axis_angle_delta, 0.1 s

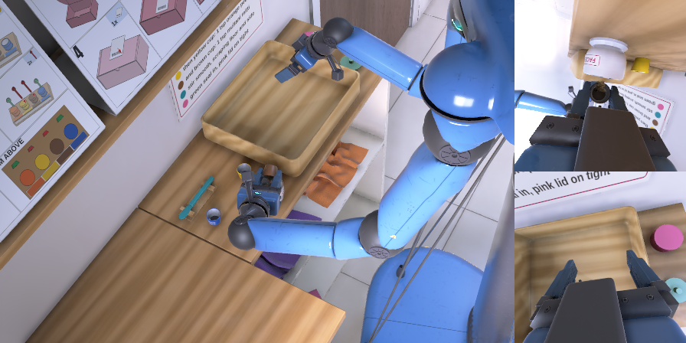R 495 -366 116, 60 -22 -77, -34 -94 0, 94. L 486 -23 79, -2 -95 -32, 100 -2 0, 36. Base. Camera 139 1037 1554, 20 -57 -79, -97 -21 -10

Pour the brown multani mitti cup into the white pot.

right position: 0.0 0.0 0.0
left position: 0.0 0.3 0.0; rotation: -0.92 -0.02 0.39 12.9; gripper: 3.2
base: 0.0 0.0 0.0
